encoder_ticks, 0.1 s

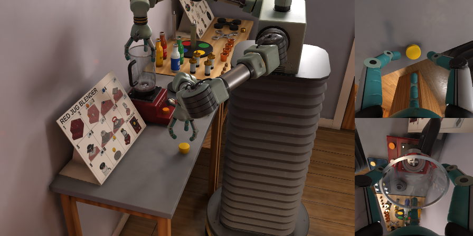R joints 105 -2 -109 53 -97 101 -134, 597 22 302, 0 0 -100, 89 -45 0, 113, tips 0 -63 147, 56 34 147, -55 34 147. L joints 76 60 -104 129 -139 89 -43, 348 273 90, 0 0 -100, 0 -100 0, 64, tips 0 40 146, 35 -20 147, -34 -20 146. Torso joints 465. Base. Camera 57 1598 1084, 19 -81 -56, -97 -23 0
3247,2030,806,2650,939,3202,524,113,0,-63,147,56,34,147,-55,34,147,2912,2728,866,3518,467,3064,1563,64,0,40,146,35,-20,147,-34,-20,146,465,0,0,2048

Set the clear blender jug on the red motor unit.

3242,2033,813,2657,927,3200,844,98,0,-31,144,8,11,138,-8,10,138,2912,2727,866,3516,468,3063,1562,64,0,39,146,34,-20,146,-35,-20,146,465,0,0,2048
